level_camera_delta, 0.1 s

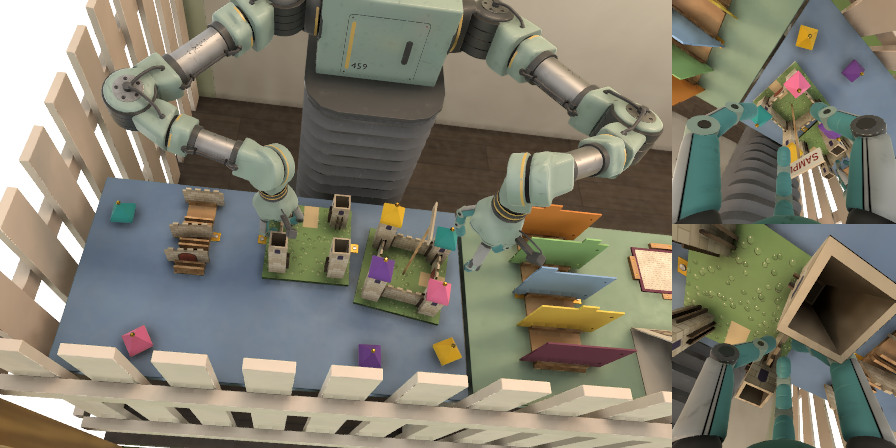R -14 1040 568, 9 100 3, -99 9 8, 21, tips 0 -19 147, 16 9 147, -16 9 146. L 366 841 431, 0 100 0, -43 0 -90, 68, tips 0 42 147, 36 -21 147, -36 -21 147. Base. Camera 1129, 10 87 48, 99 -11 0

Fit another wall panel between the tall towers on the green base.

R488473501500503500501t500500500i501500500m500501501 L500500500500500500501t500500499i501500500m499500500 B500500500
